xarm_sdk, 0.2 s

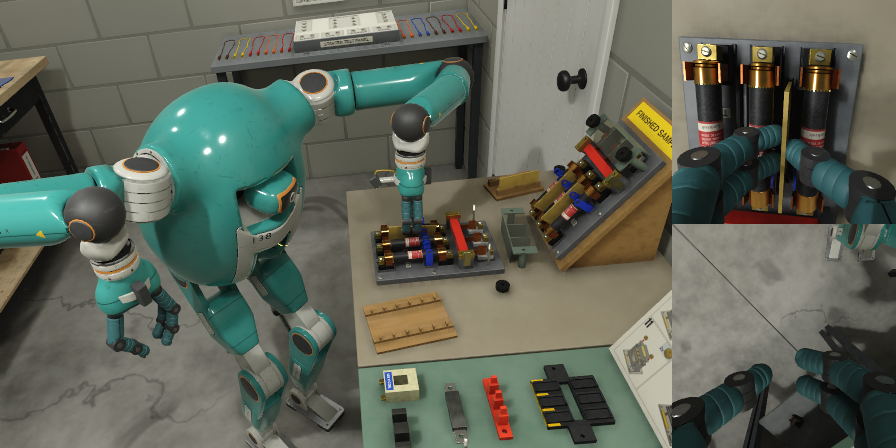R 330 -405 173, 0 0 -100, -5 100 0, 17, tips 0 -17 145, 12 16 146, -12 16 147. L 398 158 64, 2 -8 -100, -68 73 -7, 0, tips 0 8 145, 12 -8 146, -12 -8 146. Base. Camera 964 -596 772, -59 56 -59, 74 66 -11
right.set_servo_cartesian([330.4, -405.3, 172.8, -180.0, -0.1, -177.2])
right.set_gripper_position(112)
right.move_thumb(0.0, -17.5, 145.3)
right.move_index(11.5, 16.4, 145.9)
right.move_middle(-11.5, 16.1, 147.1)
left.set_servo_cartesian([398.0, 158.2, 64.5, -176.0, -2.3, -137.2])
left.set_gripper_position(0)
left.move_thumb(0.0, 8.3, 145.1)
left.move_index(11.5, -7.6, 146.3)
left.move_middle(-11.5, -7.8, 146.4)
base.move(0.0, 0.0, 0.0)

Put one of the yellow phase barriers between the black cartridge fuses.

right.set_servo_cartesian([330.3, -405.1, 172.4, -180.0, -0.1, -177.2])
right.set_gripper_position(110)
right.move_thumb(0.0, -16.9, 145.2)
right.move_index(11.5, 15.7, 145.9)
right.move_middle(-11.5, 15.6, 146.8)
left.set_servo_cartesian([396.4, 156.9, 60.2, -176.1, -0.7, -137.1])
left.move_thumb(0.0, 1.7, 142.4)
left.move_index(11.5, -3.2, 144.4)
left.move_middle(-11.5, -3.2, 144.3)
base.move(0.1, 0.1, 0.0)
